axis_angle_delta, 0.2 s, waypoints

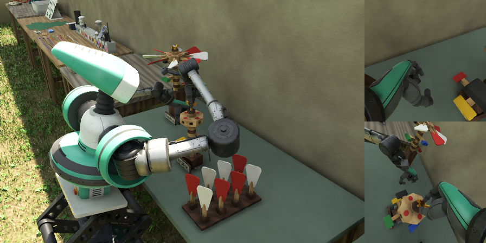R 469 23 1056, 0 0 -100, 75 66 0, 5, tips 15 33 124, 15 62 125, 6 44 66, -10 42 59, -21 41 53. L 536 169 874, 0 -42 -91, -100 1 0, 25, tips 16 -19 107, 16 -75 108, 6 -44 74, -10 -41 66, -21 -40 59. Base. Camera -198 -976 1629, 46 75 -48, 84 -54 -3

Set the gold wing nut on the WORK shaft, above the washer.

right position: 0.1 0.0 -0.9; rotation: -0.65 -0.67 -0.37 0.1; gripper: 0.0; thumb: 0.0 0.5 -0.1; index: 0.1 -0.5 -0.1; middle: 0.1 0.0 0.0; ring: 0.0 0.0 -0.1; little: 0.0 0.0 0.0
left position: 0.0 0.1 0.0; rotation: -0.88 0.45 0.14 0.3; gripper: 2.5; thumb: 0.0 0.0 0.0; index: 0.0 0.1 0.0; middle: 0.0 0.0 0.0; little: 0.0 0.0 0.0
base: 0.0 0.0 0.0
